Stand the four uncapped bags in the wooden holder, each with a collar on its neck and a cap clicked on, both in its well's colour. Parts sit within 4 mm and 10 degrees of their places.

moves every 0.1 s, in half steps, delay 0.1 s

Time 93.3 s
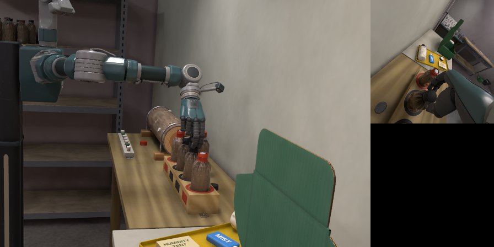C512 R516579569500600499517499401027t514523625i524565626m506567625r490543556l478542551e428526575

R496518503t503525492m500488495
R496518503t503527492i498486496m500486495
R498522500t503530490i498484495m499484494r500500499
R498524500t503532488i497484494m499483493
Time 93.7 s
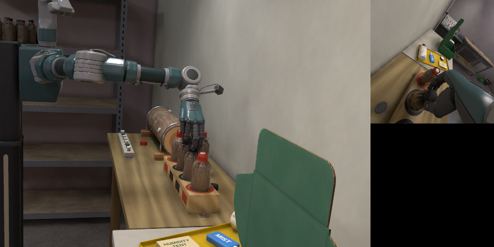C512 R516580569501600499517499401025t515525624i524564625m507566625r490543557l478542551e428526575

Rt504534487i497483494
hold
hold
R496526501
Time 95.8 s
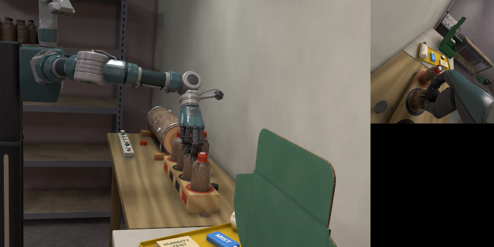C512 R515584569500600499517499401025t518524623i523562624m506567623r490543556l478541551e428526575

R501440506500498500500t497488501i500515501m500516502r500497504l501498506
R510448513500494502500t498494500i500509500m500507500r500499506l500500504
R524468524499490504500t499499500m500499500r500499503l500500502
R541496540499480504500r500500502l500500502
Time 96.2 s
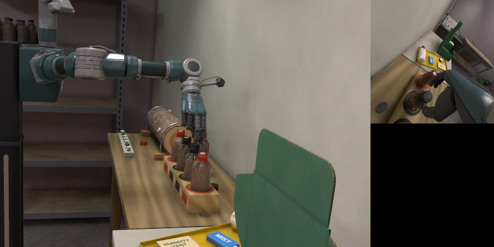C512 R516573569500600500519500402054t516512624i523579625m506584625r490540561l478540556e428523576

R551522551499472506500r500500502
R553540550501468506500
R548554547501466506500r500500502l501500502
R539568538499464506500r500500502
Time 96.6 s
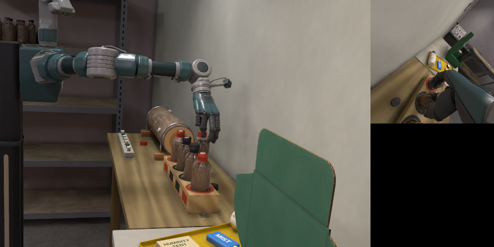C512 R527576579495600499536501407053t515513624i523580625m506581625r490540564l478540558e436523584

R527580528499464508500
R518586521501464508500
R510586515501466506500
R506578509501470504500
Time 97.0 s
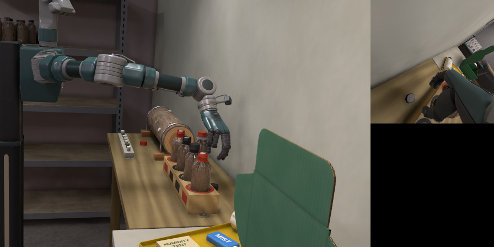C512 R534592585489599498559504419053t515513624i523580625m506581625r490540566l479540559e441530589

R503566506501476504500
R499550504500484502500
R496536503500492500500
R496524503500496500500
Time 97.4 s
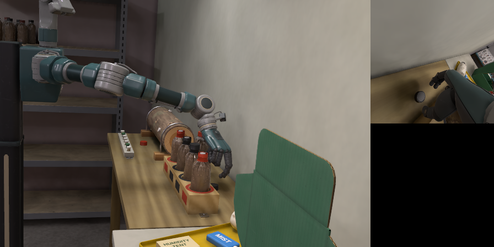C512 R535607586487599496572507431053t515513624i523580625m506581625r490540566l479540559e442536590

R498514502
R496506503
hold
hold
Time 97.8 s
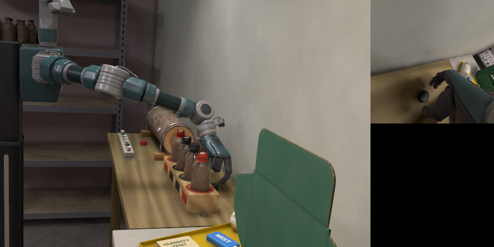C512 R535611586487599496573507432053t515513624i523580625m506581625r490540566l479540559e442538591

hold
hold
R496506501t500502500i500498500m500498500
R496518501t500505500i500495500m500495500
R496526503t500505500
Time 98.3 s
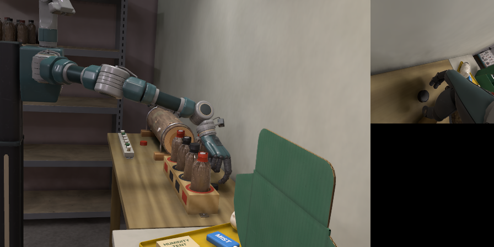C512 R535612586487599496573507432052t515513624i523580625m506580625r490540566l479540559e442538591

R496526503t500505500i500495500m500495500
R496520503t500504500i500495500m500495500
R496514503t500504500m500495500
Rt500504500i500496500m500495500
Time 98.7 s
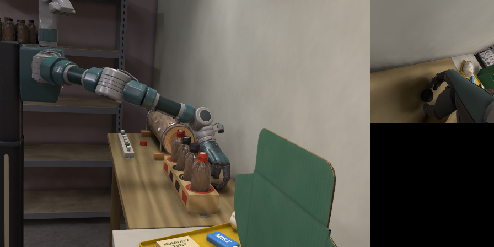C512 R535617586487599496573507432040t515519624i523574625m506574625r490540566l479540559e443541592

Rt500504500i500496500m500495500
Rt499504500i500496500m500495500
R496498501t499504500i500496500m500495500
Rt500499500i500501500m500495500
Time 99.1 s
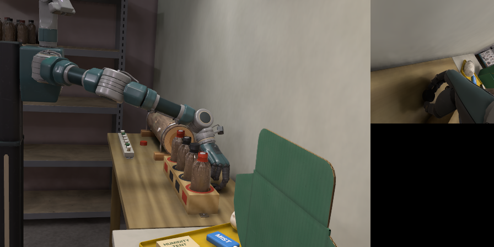C512 R535618586487599496573507432030t515523624i524569625m506568625r490540566l479540559e443541592

Rt501505499i500499499m500499499
Rt501512497i500496499m500497498r500500498l500500498
Rt501517496i499493498m500495497r500500497
R496496503i499493499m500493498l501500497
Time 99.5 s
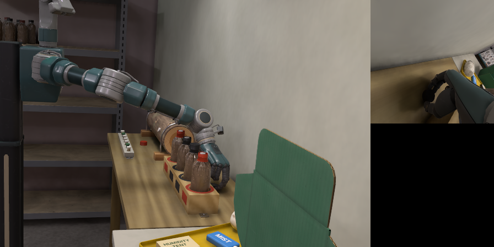C512 R535618586487599496573507432028t515524624i524568625m506566625r490540565l479540559e443541592

R496488503i499492499r500500497
R496474503m500493498r500500497l501500498
R496456503498502498500i499492498r500500497l500500498
R494438503495504497500t501515497r500500497l500500498
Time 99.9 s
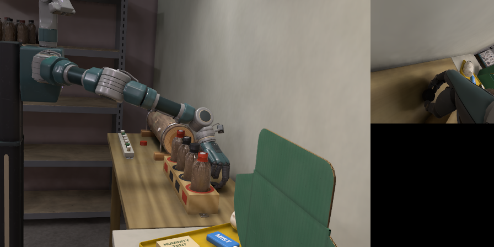C512 R535616586487599496573507432027t515525624i524568626m506566625r490540562l479540556e442540592

R488418504493508495500t501515496m500492497l500500498
R483404507493512493500t501516496i499492498r500501497l500501498e487452484
R475398510491514491500l500501498
R467398511489514492500
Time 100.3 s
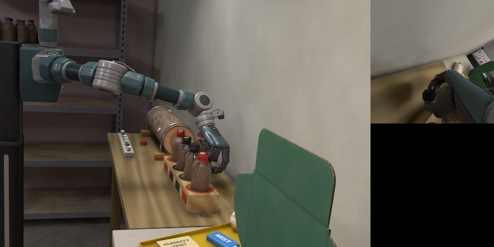C512 R534601587490599492569501428027t515525624i524568625m506566625r491540558l479540553e440532588

R458402515489514494500t502516496r499501499l500501499
R448408519491514493500
R436418520491514491500
R429428522491514493500r500502499
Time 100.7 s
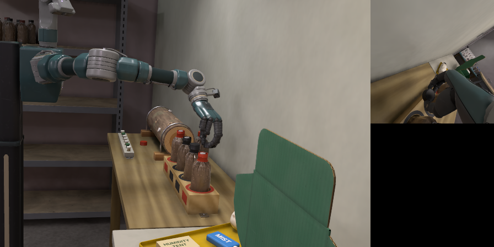C512 R526580589495599485561491421027t515525624i524568625m506566625r490541557l478541551e434524582

R431442521491512495500
R440458520493510497500
R454482518495506497500
R466500514
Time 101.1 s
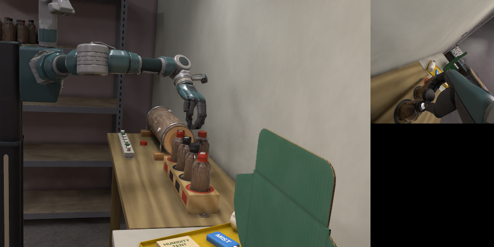C512 R512567592499598479554483417027t515525624i524568625m506566625r490543556l478542551e428520577

R479510507
R490510502500502502500
R496508503
R496504503
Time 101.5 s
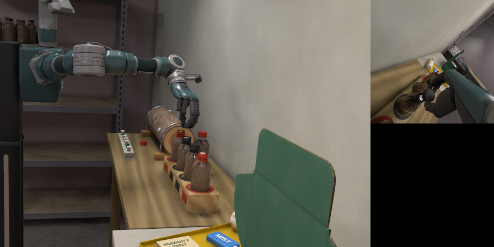C512 R508568593499598479552482417027t515525624i524568625m506566625r490543556l478542551e427521575

hold
hold
R498498502
hold
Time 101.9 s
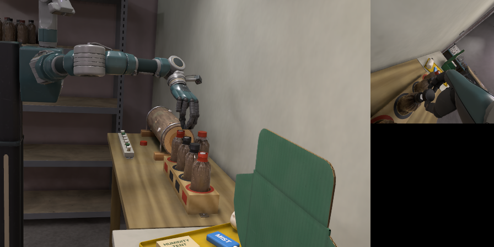C512 R508569594498598479552483416027t515525624i524568625m506566625r490543556l478542551e427521575

R498502502
R496512501
R496522501
R498524500
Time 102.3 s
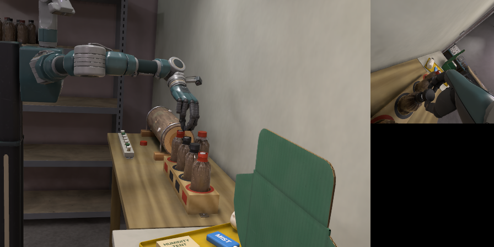C512 R508571594498598479552483416027t515525624i524568625m506566625r490543556l478542551e427522575

R498522502
R498514500
R500506500
R501502496500500498500
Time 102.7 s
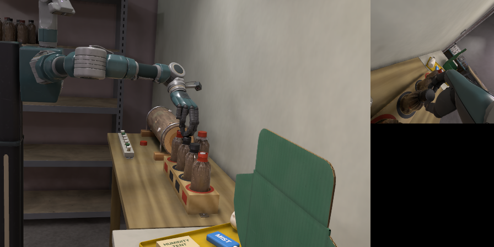C512 R508575593498598479552483416027t515525624i524568625m506566625r490543556l478542551e427523575

R501500496
R501500494505500503500
R499502496513500508500
R499504496520500511500
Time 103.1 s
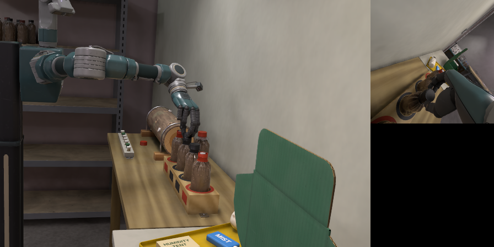C512 R509576592497598481552485416027t515525624i524568625m506566625r490543556l478542551e427523575

R499504496522500513500
R499506496520500513500
R498506500516500512500
R498504502509500507500
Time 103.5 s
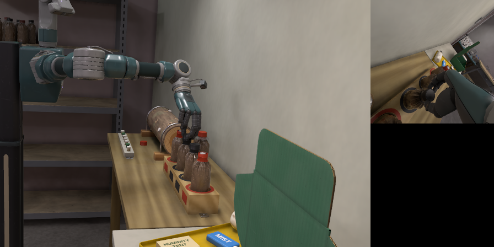C512 R509578592488599496553503415027t515525624i524568625m506566625r490543556l478542551e427524574

hold
hold
hold
R496506501t503525492i498487496m499488495e500498500
R496516501t504531489i498483495m499485494e500498500
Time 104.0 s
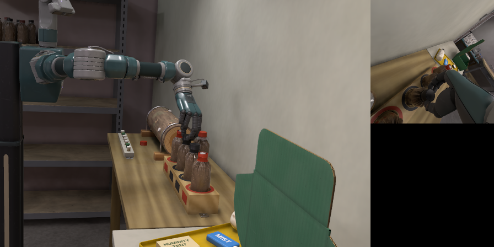C512 R509578592486599499553506415027t515525624i524568625m506566625r490543556l478542551e427524575

R496522503t504532488i498483494
R496526503t504533488i498482494m500485494
R498530502
R498532502t504533487i497484495
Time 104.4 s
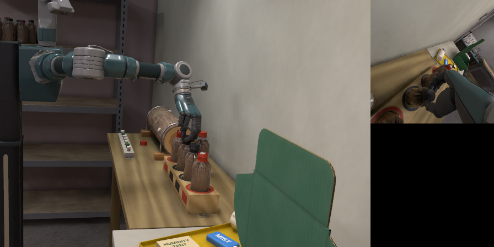C512 R509580592487599498553505415025t515526624i524567625m506565625r490543556l478542551e427524575

Rt505529489i497481495m499489496
R495512505t509521492i497479494
Rt508518493i498483495
Rt507512496i498490497m500498500
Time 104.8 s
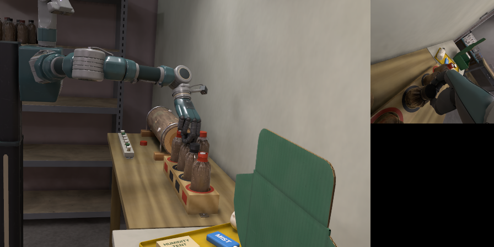C512 R509583591487599498552505415000t510543620i524561624m506552621r490543556l478542551e427525574

Rt507506498i499495498m500499500r500500501
Rt506503499i499497499m500501501r500499501l500500501
R499504508t506495502i500502500m500507502r500500503l501499503
R499502508t505483504i500510501m501515503r500499504l500499503
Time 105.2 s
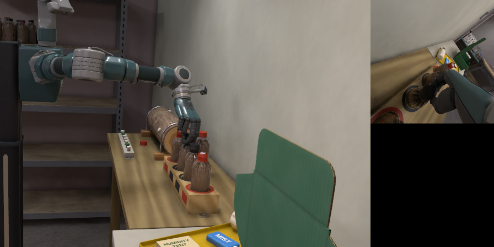C512 R509583591487599498553505415000t510543620i523559624m506554622r490543557l478542552e427525574

R499498508t504478505i501514502m501518503r500498507l500499504
R499490506501500496500t504480503i501512501r500498506
R495472505501500480500t503486501
R491458506502500471500t501496500i500502500r500500502l500500502
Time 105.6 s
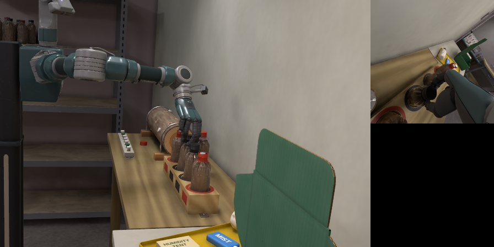C512 R510583593487599499553506415034t515523625i524572626m507572625r490541564l478540556e427525575

R491452508501500482500t500501500
R495460509t499503500i500499500r500500501
R499478506l501500501
hold
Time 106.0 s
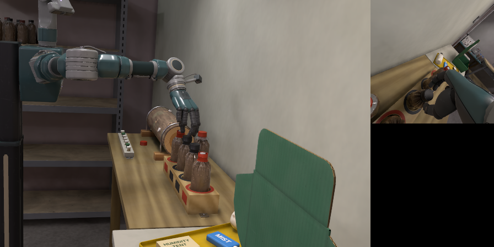C512 R509574593500600499553499415040t515519625i524574626m507574626r490541566l478540558e422524571

R498498500
Rl500499501
Rt500502500i500499500m500498500
R496500501t500507500i500493500m500493500
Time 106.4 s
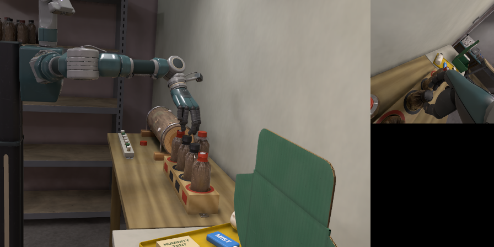C512 R509574593500600499553499415039t515520625i524574625m507574626r490540566l479540559e423524571

R496502499t500512500i500488500m500487500
Rt500512500i500488500m500487500
R496502499t500502499i499498499m499498499
R496502501t501511496i499494498m499495497r500500499l500500499
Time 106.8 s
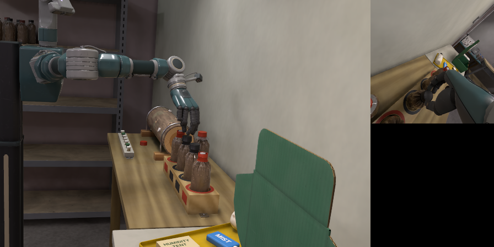C512 R509574593500600499553499415017t515530625i524563626m507562626r490540566l479539559e422524571

Rt500503500i500496500m500497500r500499500l501500500
R496502503t500501501i500498501m500497501r500500501
Rt499499502i500498501m500499501r500500501l500500501
R498506502t500506498i499496499m500496498r500500499
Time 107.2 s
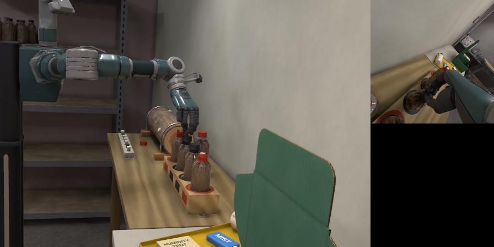C512 R509575593500600499553499415008t515535624i524559625m506558625r490540566l479539559e422524571

R498510500t500501500i500499500m500499500r500500499
R496512501
R496514503t500497501
R496518503t500501500i500499500m500499500
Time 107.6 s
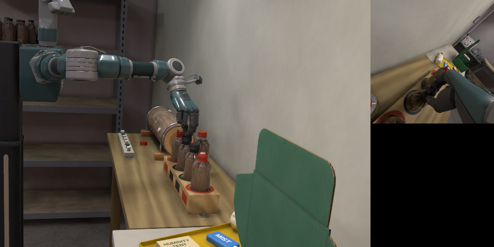C512 R509576593500600499553499415003t515538624i523556625m506557625r490540566l478539560e422525571

R496520501t501506498i500498499m500497499r500501498l501500497
R496522501t501508498i500497499m500496499r500500497
Rt501507498m500498499r500500497
Rt500503499r500500497l501500497
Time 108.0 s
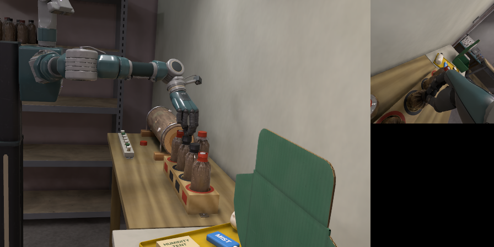C512 R509576593501600499553498415000t516541623i523554624m506554623r490541564l479539557e422525571

Rt500501500i500501501m500501501r500500497
Rt500499500m500501501l500500498
R494514503t500495501i501505502m500505502
R494510503t499484502i501515502m500515502r500500502l500500502
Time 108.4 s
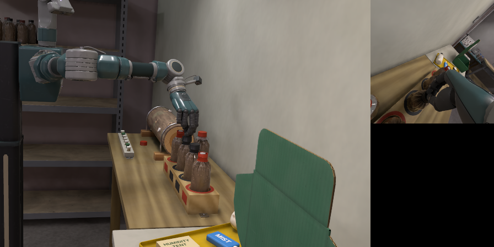C512 R509576593501600499553498415000t516542623i523553624m506553623r491540560l479539555e422525571

R494504503t499474502i502522502m500523502l500500504
R496500501t499473502i502524502r499501504l500499503
R496492499i501523500m500520500r499501504l500500502
R496480499i499518500m500515500r500500502l500500502
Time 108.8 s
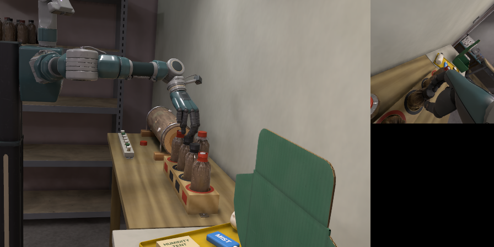C512 R509576593501600499553499415036t515520625i524570625m506572625r490540563l479539558e422525571

R493464507i499507500m500509500r500500502
R489454518i499498500m500499500
R482464539i500495500
R475480561m500496500
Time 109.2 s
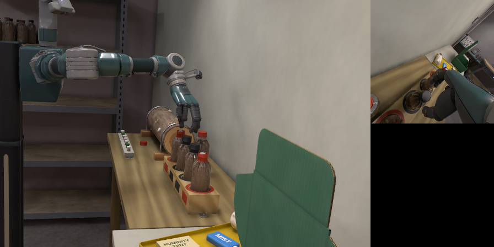C512 R508570594500600499553499415057t515512625i523584625m506585625r490541566l478539559e422523571

R467496582500502500500e517482517
R461504596e524482524
R459510600500502500500
R457514600500504500500
